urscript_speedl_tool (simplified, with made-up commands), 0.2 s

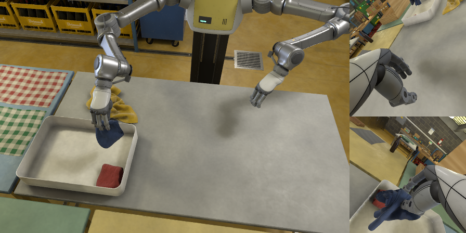R -266 841 618, -4 97 -25, -12 -26 -96, 7, tips 16 38 135, 28 61 135, 7 62 136, -11 57 132. L 389 890 804, 0 100 1, 76 0 65, 44, tips 14 -21 134, 25 -81 135, 7 -81 135, -11 -82 131. Base. Camera 1065, 1 79 62, 100 -1 0

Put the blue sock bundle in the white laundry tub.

right: speedl(in_tool([0.016, -0.004, 0.183, 0.00, 0.00, 0.00]), a=5)
right: rq_move(255)
right: set_thumb([0.000, 0.000, 0.000])
right: set_index([0.000, 0.000, 0.000])
right: set_middle([0.000, 0.000, 0.000])
right: set_ring([0.000, 0.000, 0.000])
left: speedl(in_tool([0.000, 0.000, 0.000, 0.00, 0.00, 0.00]), a=5)
left: rq_move(146)
left: set_thumb([0.000, 0.000, 0.000])
left: set_index([0.000, 0.000, 0.000])
left: set_middle([0.000, 0.000, 0.000])
left: set_ring([0.000, 0.000, 0.000])
set_base([0.000, 0.000, 0.00])
